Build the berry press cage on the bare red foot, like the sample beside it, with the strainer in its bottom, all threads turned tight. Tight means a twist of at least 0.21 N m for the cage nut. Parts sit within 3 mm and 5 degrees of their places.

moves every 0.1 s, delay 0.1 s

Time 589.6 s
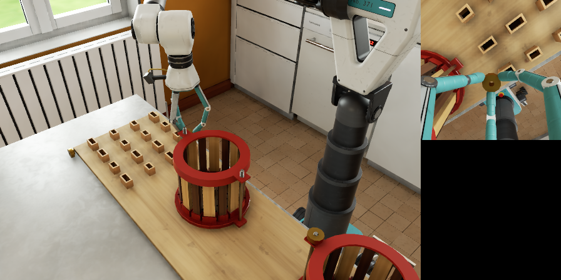C538 R484650454502600497544502590024t500483699i516510699m483510699e481557541

R500476502500475501500
R501479501500469501500
R502479500500464501500i484491494m517491494
R502480499500460501500e501496502
R502480498500456502500e501494501
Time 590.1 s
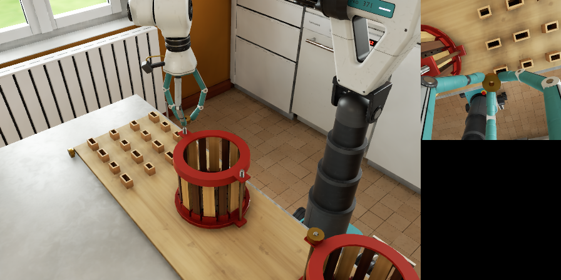C538 R484640455502600497501503600024t500483699i516510699m484510699e482554544

R501480497500453502500e501493501
R501481496500451501500
R501480495500449501500
R501481492500446501500
R501481491500445501500
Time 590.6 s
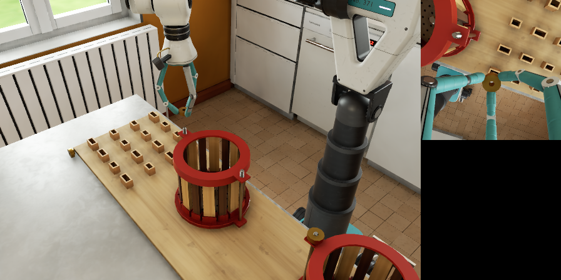C538 R483633454502600498443502582024t500483699i516510699m484510699e482552543

R501483489499444501500e499496492
R501484488500443501500
R501486486499443501500
R501487484500443501500
R501489484500445501500e497499486
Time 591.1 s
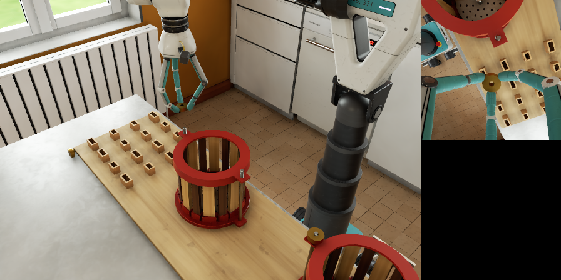C538 R483627448501600499400501509024t500483699i516510699m484510699e481551537

R501491483500446501500e497498485
R501493482500448501500e497498485
R501494481500449501500e497499484
R500495481500452500500
R500496481500454500500
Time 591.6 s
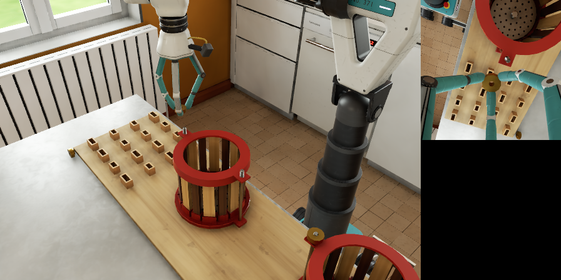C538 R483624442501600500416500445024t500483699i516510699m484510699e480549531

R500497481500458500500t500506498i489494496m511494496
R501498481500462501500
R501498481500467501500
R501499482500472501500
R501499487500481500500
